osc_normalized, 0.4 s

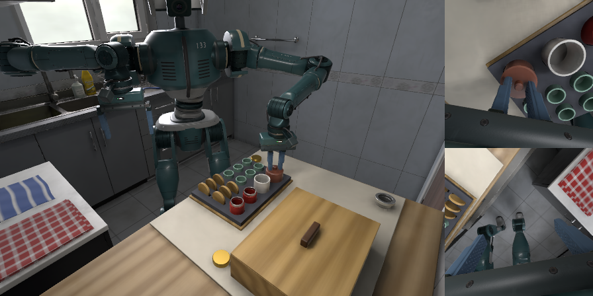R 367 -200 245, 0 0 -100, -1 -100 0, 110. L 417 246 79, 0 1 -100, -18 -98 -1, 24. Base. Camera 1050 -77 534, -86 19 -48, 23 97 -3

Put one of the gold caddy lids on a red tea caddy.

[0.000, 0.000, 0.000, 0.000, 0.000, 0.000, -1.00, -0.068, -0.002, 0.111, -0.008, 0.018, 0.000, 0.28, 0.000, 0.000, 0.000]
